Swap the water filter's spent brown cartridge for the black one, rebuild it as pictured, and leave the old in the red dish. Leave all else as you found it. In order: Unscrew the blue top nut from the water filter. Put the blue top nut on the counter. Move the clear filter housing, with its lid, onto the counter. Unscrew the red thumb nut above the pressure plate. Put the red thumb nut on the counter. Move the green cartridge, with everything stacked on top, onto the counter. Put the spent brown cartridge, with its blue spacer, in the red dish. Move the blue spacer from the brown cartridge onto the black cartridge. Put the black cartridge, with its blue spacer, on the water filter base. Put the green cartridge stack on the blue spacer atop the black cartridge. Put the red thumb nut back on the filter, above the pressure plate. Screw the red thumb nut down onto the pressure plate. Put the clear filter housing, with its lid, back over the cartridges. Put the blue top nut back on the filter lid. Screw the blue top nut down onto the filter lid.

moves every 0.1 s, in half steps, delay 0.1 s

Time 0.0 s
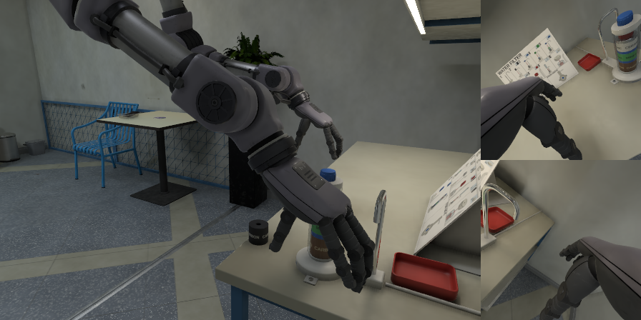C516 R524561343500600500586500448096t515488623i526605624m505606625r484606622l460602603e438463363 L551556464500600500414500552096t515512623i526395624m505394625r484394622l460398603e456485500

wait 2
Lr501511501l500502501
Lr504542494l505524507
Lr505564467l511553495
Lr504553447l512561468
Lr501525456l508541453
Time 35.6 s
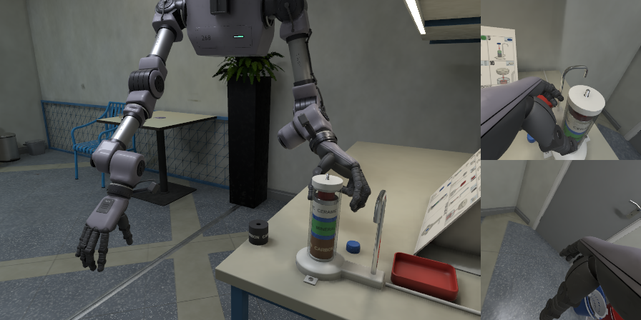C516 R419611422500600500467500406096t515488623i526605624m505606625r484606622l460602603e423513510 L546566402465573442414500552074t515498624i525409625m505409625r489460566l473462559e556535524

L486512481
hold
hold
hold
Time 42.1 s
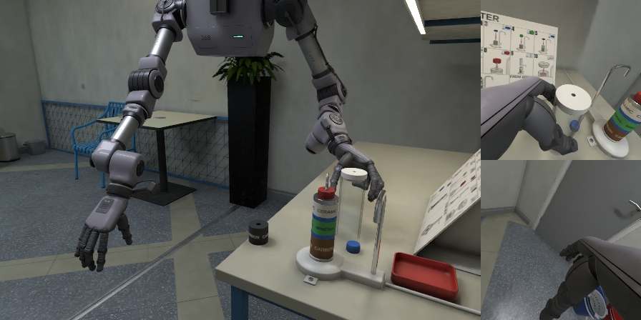C516 R419610422500600500467500406096t515488623i526605624m505606625r484606622l460602603e423513510 L568571432465570438413500549074t515498624i525409626m505409625r489460566l473462559e584523549

L504432513
L493426498
L483426484
L469426463
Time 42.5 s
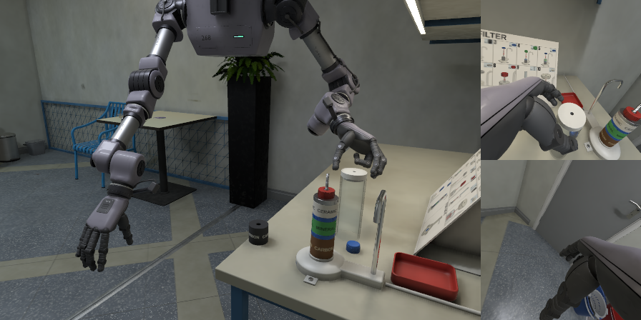C516 R420611422500600500467500406096t515488623i526605624m505606625r484606622l460602603e423513510 L568555433465570438413500549074t515497624i525409626m505409625r489460566l473462559e596515549

L460430447500504500500t500498500i500501500m500502500
L462444446505522496500t500495500i500504500m500505500
L472462452510542491500t500492500i499508500m500509500
L482476459511558488500t500490500i499510500m500511500
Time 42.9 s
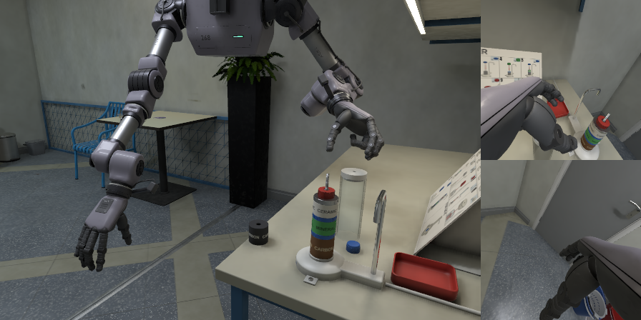C516 R419611422500600500467500406096t515488623i526605624m505606625r484606622l460602603e422513510 L559543422458574447422500562065t515493624i524413626m505413625r489460566l473462559e598514536

L484484465513566486500t500499500i500501500m500501500
L484488467512568484500t500494500i500502500m500502500r500500499l500500499
L483490468510570483500t500501500i500501500m500501500r500500499l500501500
L483492469507568481500t500496500i500504500m500505500r500501500
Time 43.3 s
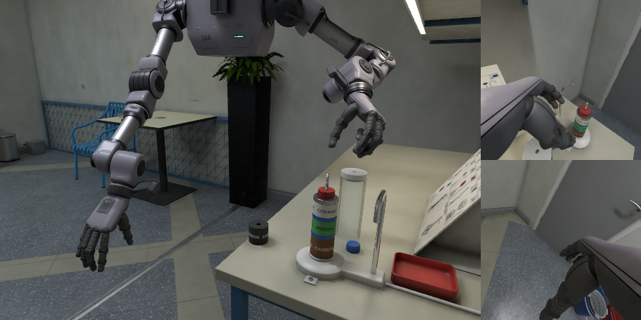C516 R420611422500600500467500406096t515488623i526605624m505606625r484606622l460602603e423513510 L555540416448583479462500593055t515487625i524417626m505418625r489460566l473462559e613494520

L486494471505568482500t500496500i500505500m500504500r500500501l500500501
L484496471503568481500t500498500i500501500m500501500
L482496472498570480500t500490499i500505499m500505499r500499498l500499499
L478498475496572480500t500499500i500502500m500501500r500500499l500500499
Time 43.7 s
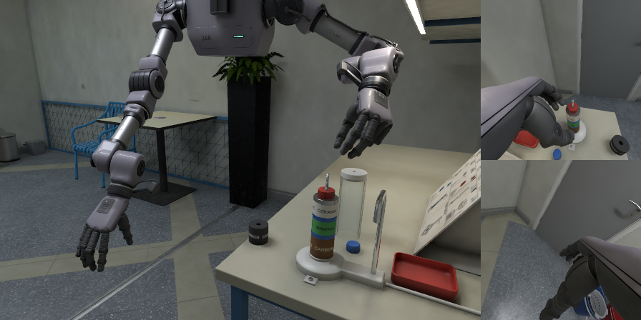C516 R420611422500600500467500406096t515488623i526605624m505606625r484606622l460602603e423513510 L552540411457590505512500599048t515484624i523421625m505422625r489460566l473462560e609496508

L479500477495572481500t500494499i500504499m500504499
L479504477491570482500t500503500i500499500m500499500r500500501l500500501
L479506477489570482500i500499500r500500501
L479508479487570483500m500498501
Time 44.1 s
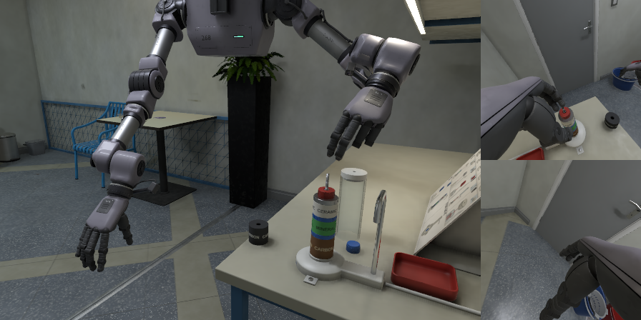C516 R420611422500600500467500406096t515488623i526605624m505606625r484606622l460602603e423513510 L548540406476595518561501579044t515482624i523423625m505424625r489460566l473462560e593506495

L479510479485570485500
L480514481482572486500
L482516480480570489500
L484522482481570491500
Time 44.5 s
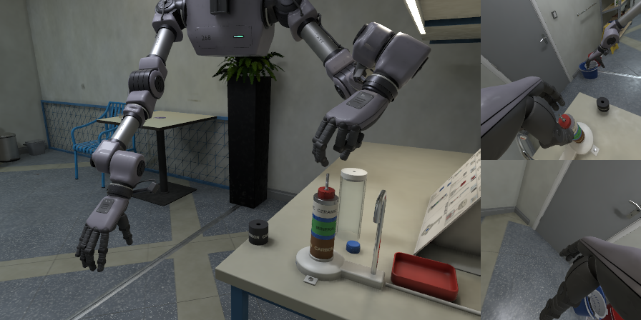C516 R420611422500600500467500406096t515488623i526605624m505606625r484606622l460602603e423513510 L545543402493599513593501538046t515483624i523422625m505423625r489460566l473462560e577509481

L485526483481570493500
L487536485482562497500
L487548485485550498500
L491552490489530499500
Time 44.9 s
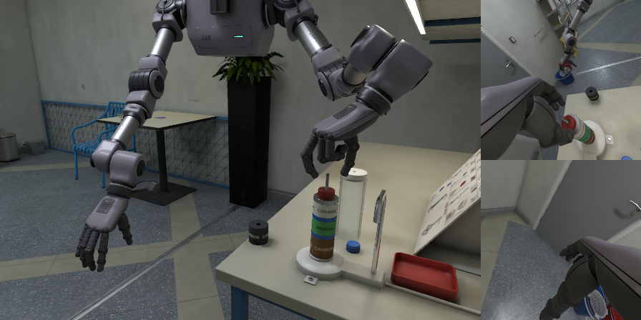C516 R420611422500600500467500406096t515488623i526605624m505606625r484606622l460602603e423513510 L542550398499600503600501496046t515483624i523422625m505423625r489460566l473462560e566508473

L494548493496512499500
L499532498
hold
hold
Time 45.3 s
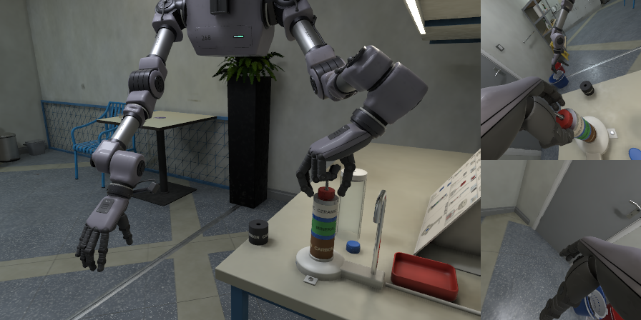C516 R420611422500600500467500406096t515488623i526605624m505606625r484606622l460602603e423513510 L541558397499600500599500487046t515483624i523422625m505423625r489460566l473462560e559507470

L500500500
Lt500499500i500501500m500502500
Lt500495500i500505500m500505500
L499500498500498500500t500492500i499508500m500508500
Lt500489500i499510500m500510500
Lt500490500i499511500m500511500
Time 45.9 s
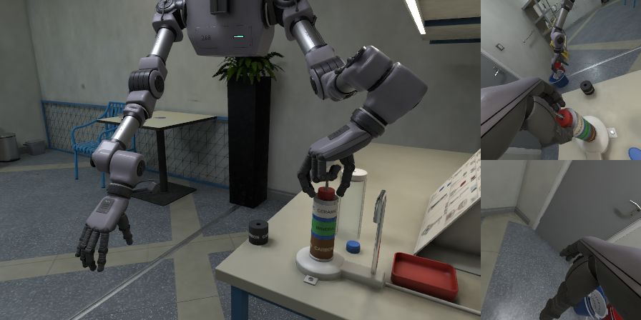C516 R420611422500600500467500406096t515488623i526605624m505606625r484606622l460602603e423513510 L541558397500600500599500488035t515478624i523428625m505429626r489460566l473462560e559507470

Li499511500
Lt500495499i500501500m500504498r500500499l500500499
Lt501482494i500505497m500509495r500500497l500500497
Lt503469488i499511495m500515492
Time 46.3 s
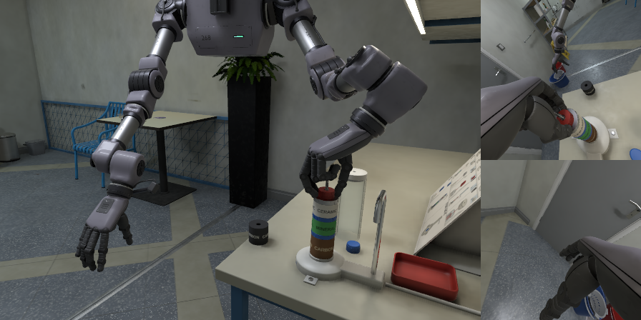C516 R419611422500600500467500406096t515488623i526605624m505606625r484606622l460602603e423513510 L541558397499600500599501488027t515476625i522435626m505432626r489460566l473462559e559507470

Lt503468487i499515494m500513494r500500497
L498500501502496499500t504468487i499518494m500515494r500500497l500500498
L498500501501458498500l500500498
L498500501499416498500r500500497l500500498
